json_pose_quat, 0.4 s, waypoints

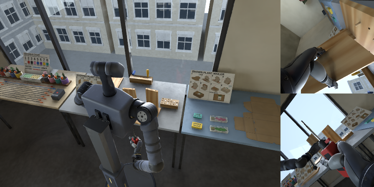R 152 -15 944, 37 93 5, 89 -37 26, 0, tips 24 33 125, 21 47 112, 6 33 95, -8 33 95, -26 44 104. L 435 156 993, 97 22 -4, -22 97 -9, 96, tips 16 17 121, 21 -110 121, 4 -110 125, -12 -109 121, -28 -103 103. Base. Camera -529 -597 2225, 62 41 -67, 49 -87 -8
{"right": {"position": [0.152, -0.015, 0.944], "rotation": [0.326, -0.513, -0.460, -0.648], "gripper": 0.000, "thumb": [0.024, 0.033, 0.125], "index": [0.021, 0.047, 0.112], "middle": [0.006, 0.033, 0.095], "ring": [-0.008, 0.033, 0.095], "little": [-0.026, 0.044, 0.104]}, "left": {"position": [0.435, 0.156, 0.993], "rotation": [0.692, -0.112, 0.712, 0.046], "gripper": 0.096, "thumb": [0.016, 0.017, 0.121], "index": [0.021, -0.110, 0.121], "middle": [0.004, -0.110, 0.125], "ring": [-0.012, -0.109, 0.121], "little": [-0.028, -0.103, 0.103]}, "base": [0.000, 0.000, 0.000]}

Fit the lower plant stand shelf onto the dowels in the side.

{"right": {"rotation": [0.325, -0.514, -0.461, -0.647], "thumb": [0.020, 0.054, 0.119], "index": [0.019, 0.033, 0.104], "middle": [0.006, 0.026, 0.078], "ring": [-0.006, 0.025, 0.085], "little": [-0.017, 0.036, 0.098]}, "left": {"position": [0.416, 0.118, 0.978], "rotation": [0.724, -0.036, 0.687, 0.045], "thumb": [0.010, -0.003, 0.124], "index": [0.022, -0.100, 0.124], "middle": [0.004, -0.098, 0.126], "ring": [-0.012, -0.098, 0.124]}}
